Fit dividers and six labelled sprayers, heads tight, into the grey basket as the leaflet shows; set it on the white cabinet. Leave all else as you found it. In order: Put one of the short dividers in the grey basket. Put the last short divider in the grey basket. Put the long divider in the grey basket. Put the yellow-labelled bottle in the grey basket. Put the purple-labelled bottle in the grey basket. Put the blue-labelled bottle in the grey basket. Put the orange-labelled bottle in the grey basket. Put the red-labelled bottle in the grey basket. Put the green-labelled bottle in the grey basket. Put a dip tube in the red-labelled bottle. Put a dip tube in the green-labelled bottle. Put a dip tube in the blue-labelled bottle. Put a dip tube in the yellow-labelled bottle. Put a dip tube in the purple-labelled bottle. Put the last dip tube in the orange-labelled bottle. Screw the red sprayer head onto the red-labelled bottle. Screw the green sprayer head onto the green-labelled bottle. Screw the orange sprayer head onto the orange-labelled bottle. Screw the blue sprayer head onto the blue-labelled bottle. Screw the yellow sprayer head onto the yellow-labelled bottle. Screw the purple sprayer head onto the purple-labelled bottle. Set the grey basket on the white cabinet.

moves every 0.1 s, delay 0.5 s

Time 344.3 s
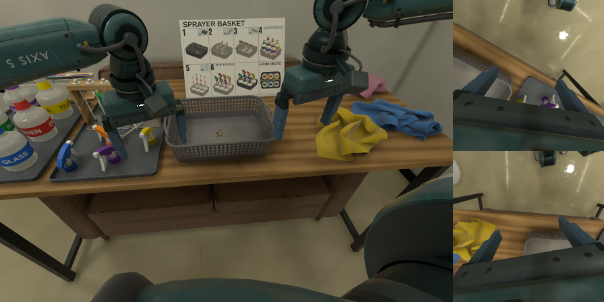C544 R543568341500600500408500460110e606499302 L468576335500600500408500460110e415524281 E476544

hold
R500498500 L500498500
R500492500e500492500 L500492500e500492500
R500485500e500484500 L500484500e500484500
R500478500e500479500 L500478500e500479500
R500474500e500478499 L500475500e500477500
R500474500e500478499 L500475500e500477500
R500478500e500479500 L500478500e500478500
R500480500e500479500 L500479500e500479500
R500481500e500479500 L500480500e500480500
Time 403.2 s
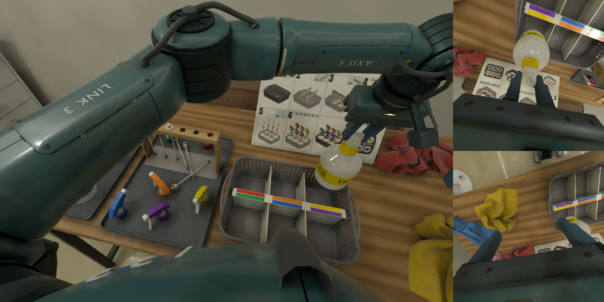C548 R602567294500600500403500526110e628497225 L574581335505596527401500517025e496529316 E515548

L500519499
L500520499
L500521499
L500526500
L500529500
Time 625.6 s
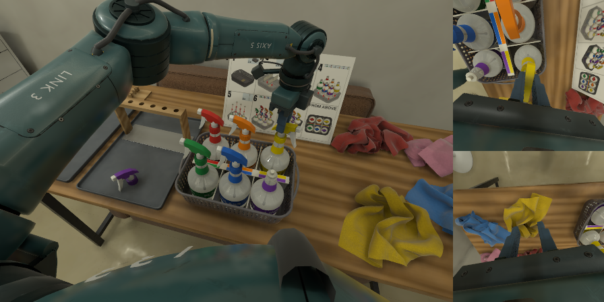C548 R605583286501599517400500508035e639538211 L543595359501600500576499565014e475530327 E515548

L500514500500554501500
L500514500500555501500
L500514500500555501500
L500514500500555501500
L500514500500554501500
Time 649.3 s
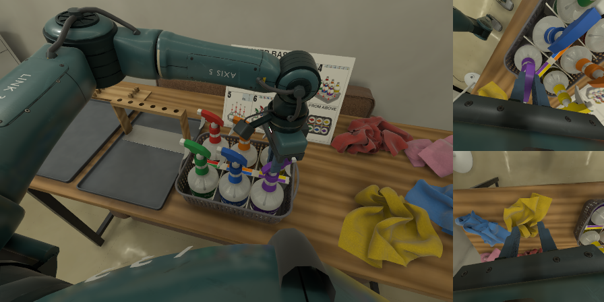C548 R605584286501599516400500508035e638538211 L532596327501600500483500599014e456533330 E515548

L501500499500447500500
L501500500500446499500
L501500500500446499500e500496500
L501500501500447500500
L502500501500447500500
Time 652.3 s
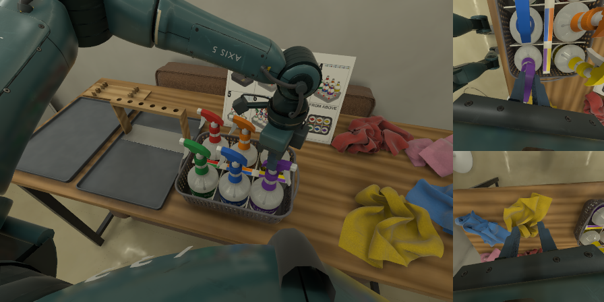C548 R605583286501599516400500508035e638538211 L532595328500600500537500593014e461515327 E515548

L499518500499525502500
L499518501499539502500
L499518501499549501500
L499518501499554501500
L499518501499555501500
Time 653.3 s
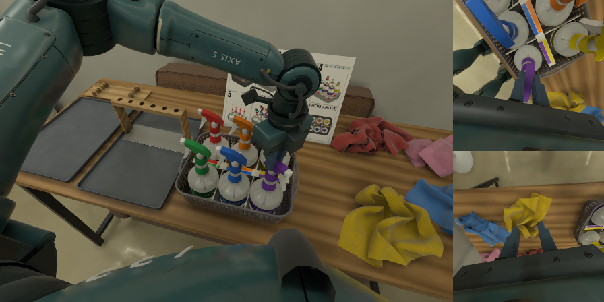C548 R605583286501599517400500508035e639538211 L532596329501600500593500537014e459520329 E515548

L500518500499555500500e502512502
L500518500499556500500
L500518499499555500500
L500518499499555500500
L499518499499556499500
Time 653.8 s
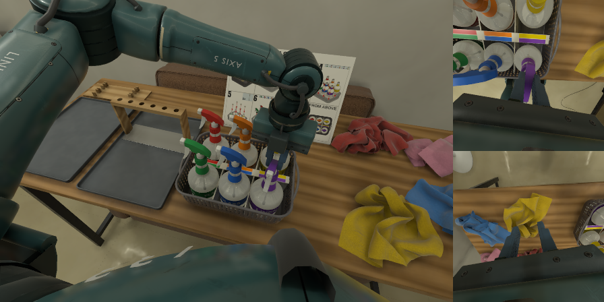C548 R605583286501599517400500508035e639538211 L533596329500600499581500441014e460524329 E515548

L499518499498555499500
L499518499498555500500
L499519499498555500500
L499519499498555500500
L498519499498555500500e500509501
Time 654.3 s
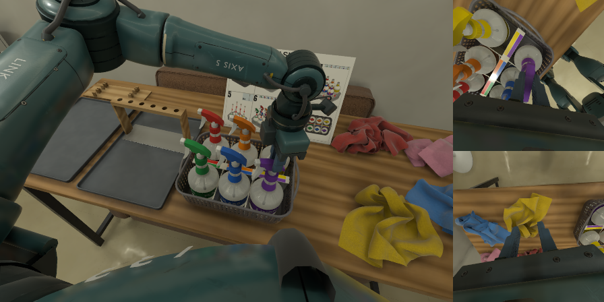C548 R605583286501599517400500508035e639538211 L533596328499600500492500400014e460527330 E515548

L498519499498555500500
L498519499497556500500
L497519499497556501500
L497518499497556501500
L497518499497555501500
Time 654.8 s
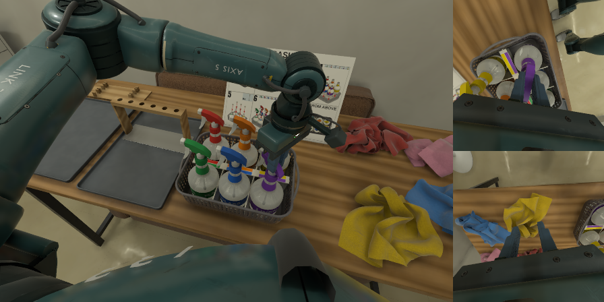C548 R605583286501599517400500508035e639538211 L533596328499600500412500452014e459528330 E515548

L497518500497555501500
L497518500497556501500
L496518500498557502500
L496518499498553502500e499509501
Re500500500 L496518500498534502500e501507500
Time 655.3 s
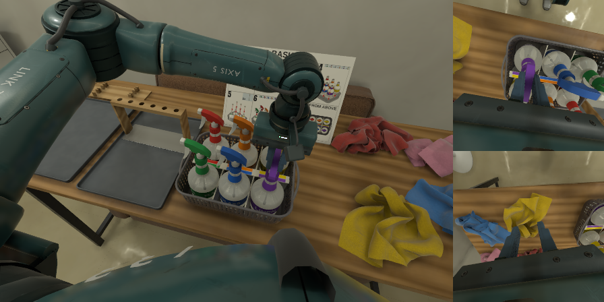C548 R605583286501599517400500508035e639538211 L533596328500600501408500540014e458530330 E515548

hold
hold
hold
R494505509499505499500 L498509499499502501500
R488510516498512498500 L499500500500500501500
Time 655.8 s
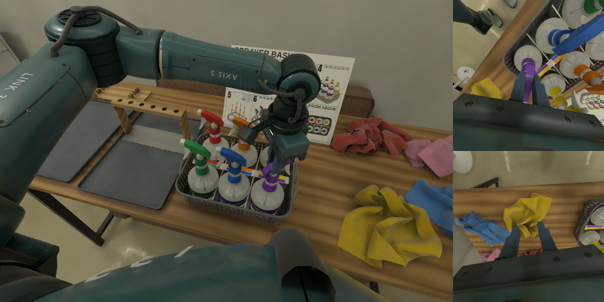C548 R605584287501599517400500508035e639538211 L532597328501600500481500598014e457532331 E515548

R487512519496523496500 L499499500499490501500
R487512517494533494500 L500499499499477501500
R487512514493538493500 L500499499500462500500
R488512512492539494500 L501500500500450500500
R488512512492540496500e489504547 L501500500500445500500
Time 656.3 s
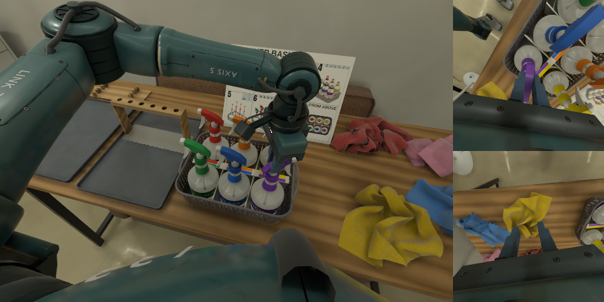C548 R603584288503599516401501513035e639538213 L532596328501600501483499599014e457531330 E515548

R487511512491540497500e488503541 L501500499500444500500e503493499
R486510511491540498500 L501500499500444500500
R485511511491540500500e487502530 L501500500500445500500
R484512512491540501500e489499524 L502501500500444500500
R483511513492540502500e491501518 L502500501500444500500
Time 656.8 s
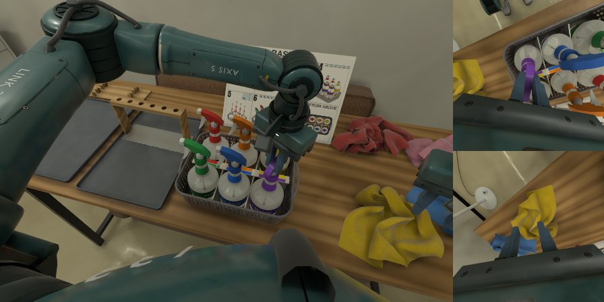C548 R595591297518598493434517573035e636541245 L532596327500600499421500561014e458530330 E515548

R482511514492539504500 L501500501500444500500
R482511515493539506500 L501500501500444500500
R482510515494540506500 L501500501500444500500
R481510516495539507500 L500500501500448500500
R481511517496539508500 L500501500500467500500
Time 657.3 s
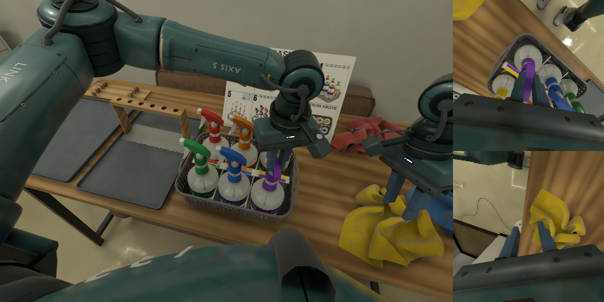C548 R586597304502594467501533594035e630542261 L533596327500600499408500462014e458528329 E515548

R482510519497540509500 L500501500500488500522
R482510520498540509500 L500501500
R482510520499540509500 L500499500
R483510521501539509500 L500488500
R484510522503539509500 L498476501
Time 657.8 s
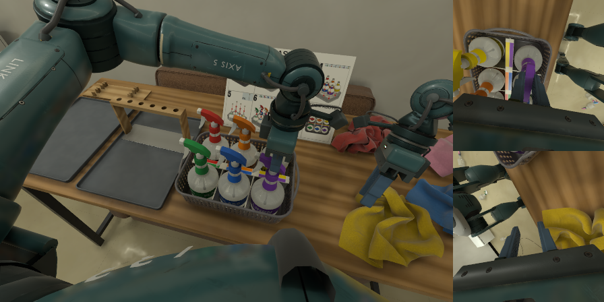C548 R576603312464588468558547567035e629548262 L533596327501600500473500404014e459526329 E515548

R485510522504539509500 L491471504499498500500
R485512523505538508500 L480471508497494500500
R485514522505530506500 L465476514493485500500e462489498
R487515518504519504500 L452484517489476499497
R491511510502509502500 L448490519486471497500
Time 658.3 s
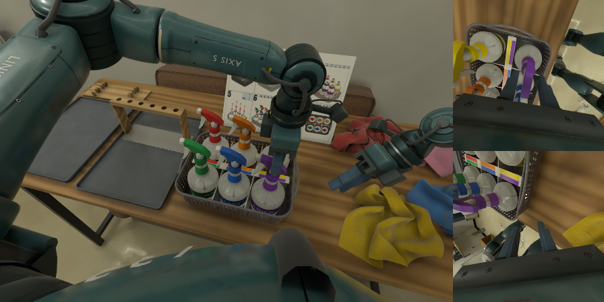C548 R566608324439579505579560513035e632554253 L533591328501600500475500403036e458524329 E515548

R497504504 L448494520486469496500
L450497520487469494500
L451500520487469493500
L451505521488469491500
L452510522490469490500e449515472
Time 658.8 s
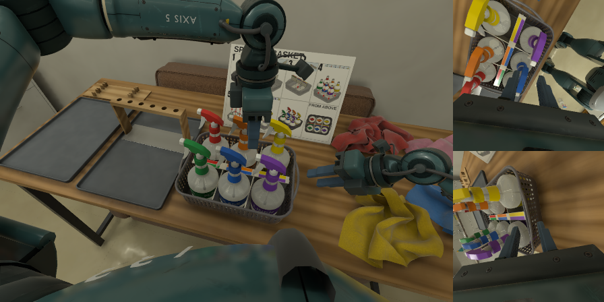C548 R560615334442571539571568481035e632558251 L513580335506599485507485401033e436521327 E515548

L455517521492470489500
L458526521493469488500
L465536519494469487500
L471543517496470486500
L479549514498472487500
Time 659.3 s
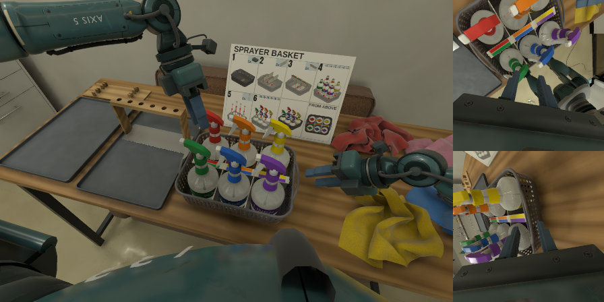C548 R560615334442571539571568481035e632558251 L489580345531592474551461424033e412528319 E515548

L487550511499475489500
L493544506500484493500
L497534503500492497500
L500518501
hold
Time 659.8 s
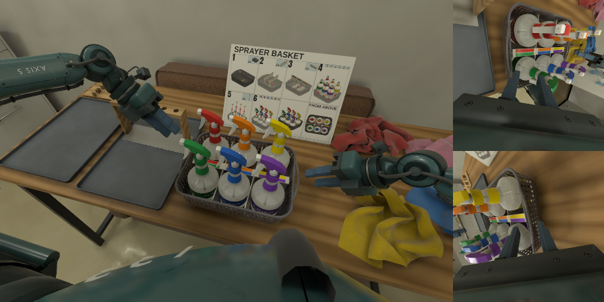C548 R560616334442571539571568481035e632558251 L470598356563577491571438466033e392539303 E515548

hold
hold
hold
R493508505 L509507502501500500500
R487516510500501500500 L518513505
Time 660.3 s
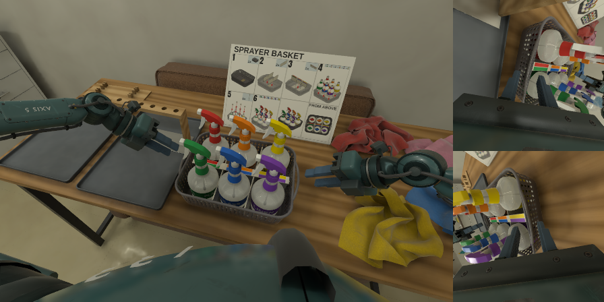C548 R560616334442571539571568481035e632558251 L467616358570571504570431482033e389546299 E515548

R485519511 L520517505500501501500e514505516
R487517511 L518516503e513504514
R488515509 L515514501e511505511
R490512506 L511513500
R494507503 L506507500
hold
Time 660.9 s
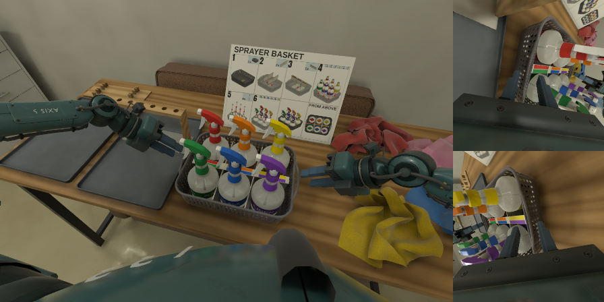C548 R556620336442571539571568480035e629562256 L472619360570571505571432481033e393548303 E515548

hold
R501499500500500500466 L500500501500500500467
hold
hold
R500500500
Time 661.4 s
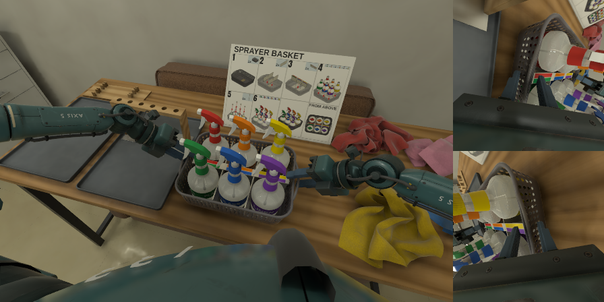C548 R551626340442571539571568480035e625565260 L478625360570572504571432481033e397550307 E515548

hold
hold
hold
hold
R500489500 L500488500
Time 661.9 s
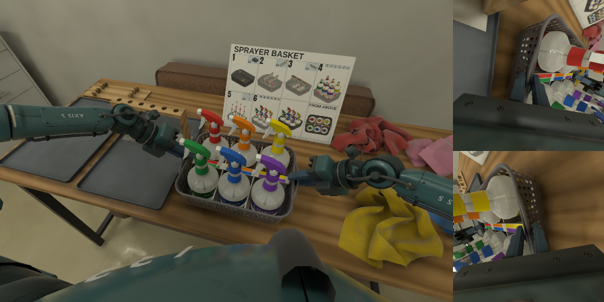C548 R551626340442571539570568480013e625565260 L478625360570572504571432480013e397550307 E515548

R501478500 L500477499
R503470499 L503470499
R507472496 L507472495
R516478492 L516477491501499500500
R525485486 L525485485
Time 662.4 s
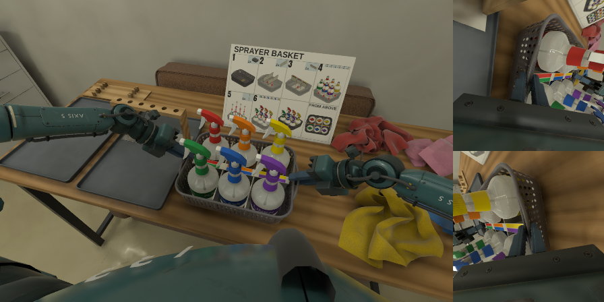C548 R551626340441571539570569481012e625565260 L478625360570571504570432480012e397550307 E515548

R530491483 L530490481
R530493483500500499500 L530492481500499500500
R525495486 L525494484e510493510
R518496489 L519495488e509493509
R510498494 L510497493e505495505
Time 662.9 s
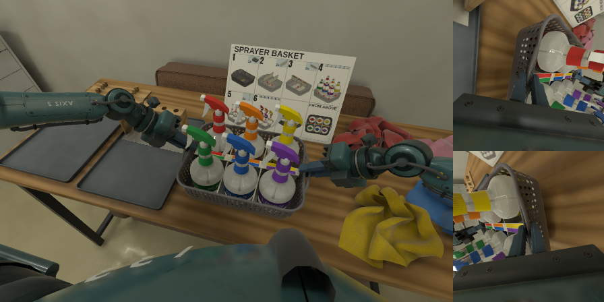C548 R558612336441571539570569481012e631558253 L485612356570571505571432481012e395544305 E515548

hold
hold
hold
hold
B500500502
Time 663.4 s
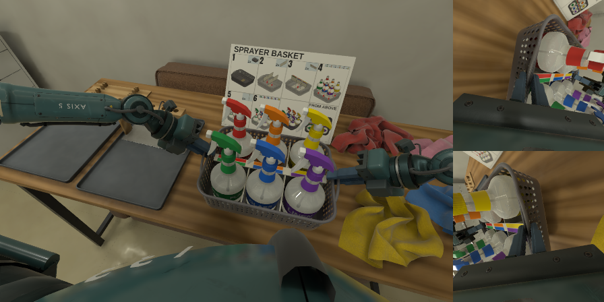C548 R569609329440571538570569482012e635555243 L496609349570571506571432481012e397541309 E515548

B500501507
B500501512
B499502517
B499502522
B499502527
B499503531
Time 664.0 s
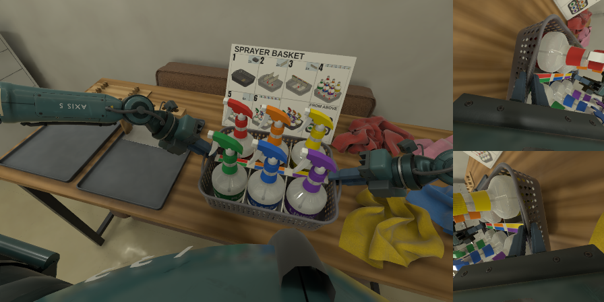C548 R569609329440571538570569482012e635555242 L496609349570571506571432481012e398541309 E515548

B498503535
B498503540
B498504545
B498505549
B498505553
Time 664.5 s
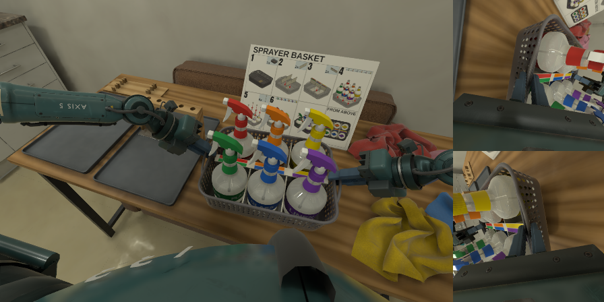C548 R569609329440571538570569482012e635555242 L496609349570571506571432481012e398541309 E515548

B498504557
B497505560
B497505563
B497506567
B497506571
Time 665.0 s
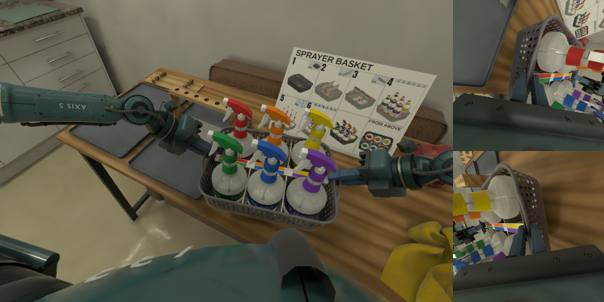C548 R569610329440571538570569481012e636555239 L496609349570571506571432481012e400541311 E515548

B497506573
B497506575
B496507578
B496507580
B496507581
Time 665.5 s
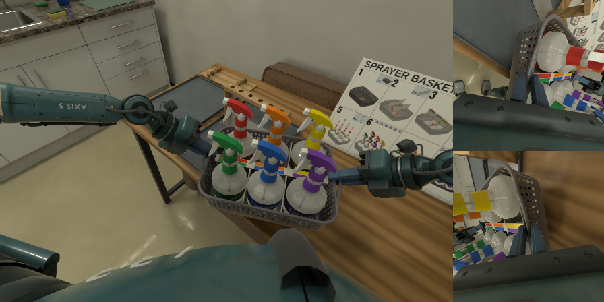C548 R569610329441571538570569481012e636555238 L496609349570571506571432481012e400541312 E515548

B497507583
B496507585
B496507585
B496507585
B496507586
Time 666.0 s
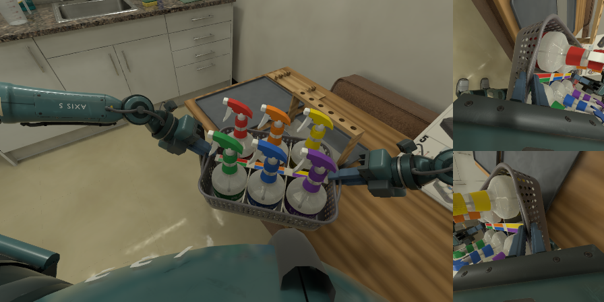C548 R570609329441571538570569481012e636555238 L496609349570571506570432481012e401541312 E515548

B496507587
B496507587
B496507586
B496507585
B497507584
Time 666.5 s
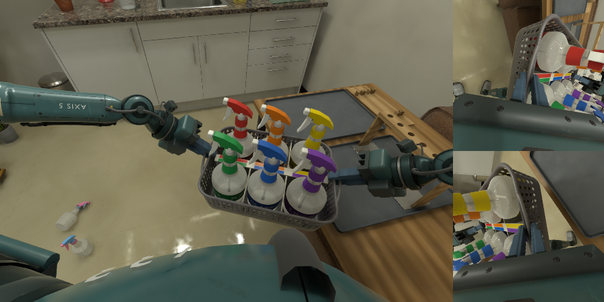C548 R569610329441571538570569481012e635555242 L496609349570571506570432481012e398541309 E515548

B497507583
B496507582
B496507579
B497507577
B497506574
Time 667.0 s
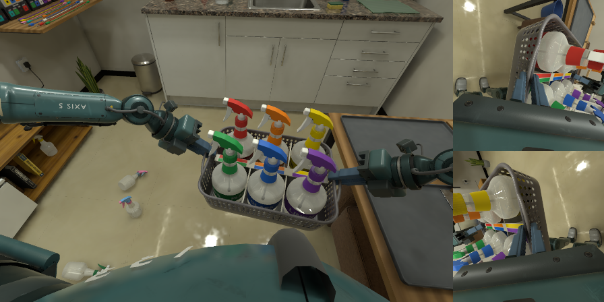C548 R569610329441571538570569481012e635555242 L496609349570571506570431481012e398541309 E515548

L501500500 B497506572
B497506570
B497506567
B497505563
B497505560
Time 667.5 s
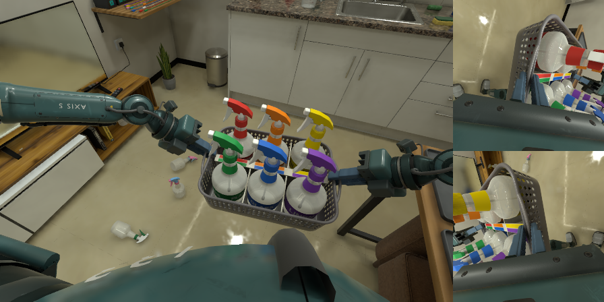C548 R569610329441571538570569481012e636555238 L496609349570571506570431481012e400541312 E515548

B498505556
B498505552
B498504548
B498503543
B498503540
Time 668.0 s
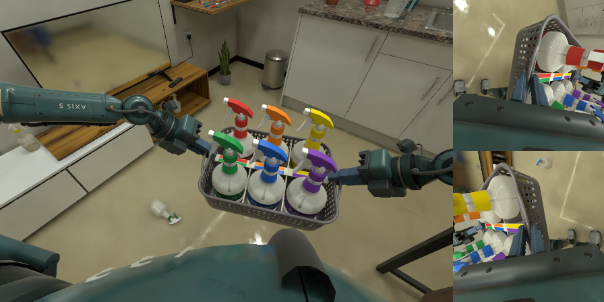C548 R570610329441571538570569481012e635555242 L496609349570571506570431481012e398541309 E515548

B498503535
B499503530
B499502525
B499502521
B500502516
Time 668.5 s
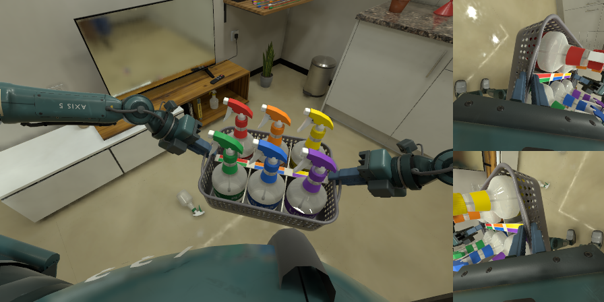C548 R570610329441571538570569481012e635555242 L496609349570571506570431481012e398541309 E515548

B500501511
B500500506
hold
hold
hold
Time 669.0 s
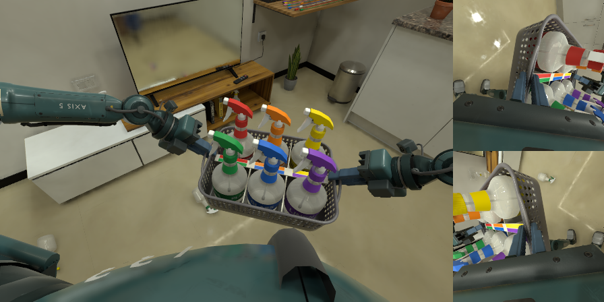C548 R570610329441571538570569481012e636555241 L496609349570571506570431481012e398541310 E515548

hold
R500499499500500500500 L500499500500500500500 E507502
E527506
R500499500 L499499500 E552512
E566515
E559514
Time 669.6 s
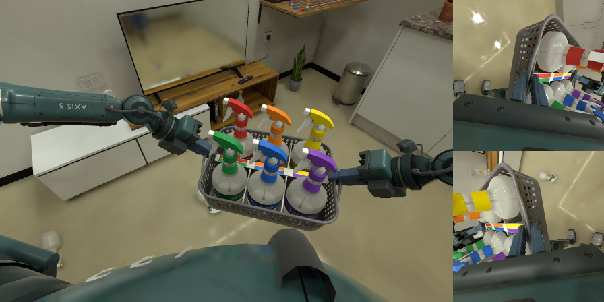C548 R570610329441571538570569481012e635555242 L496609349570571506570431481012e398541309 E515548

hold
hold
hold
hold
hold
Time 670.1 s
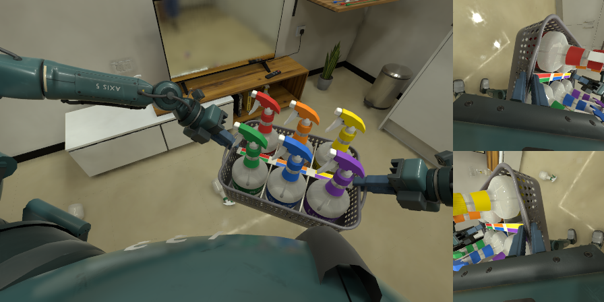C551 R588609315450571550565569467012e634554216 L520608348570570491565431468012e415540330 E527551

hold
L500499500501500501500
B501501502
B504504509
B510509520
B516515531
B521520541
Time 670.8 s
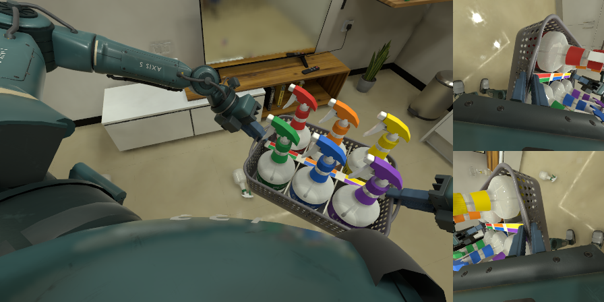C552 R595608307454571554561569462012e632554204 L530608347569570484561431462012e425540338 E532552

B524525551
B528529559
B531533565
B534535570
B535537575
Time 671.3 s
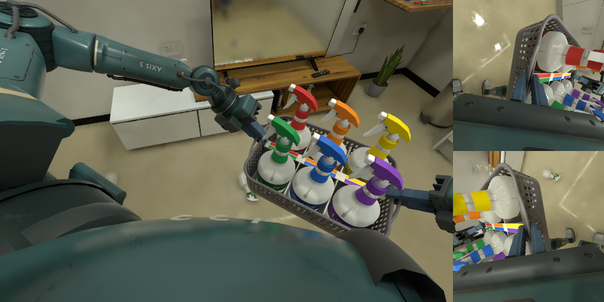C552 R595608307454570554561569462012e632554208 L530607347569571485561431461012e422540339 E532552

B536539578
B537540579
B536539577
B535537576
B534535572
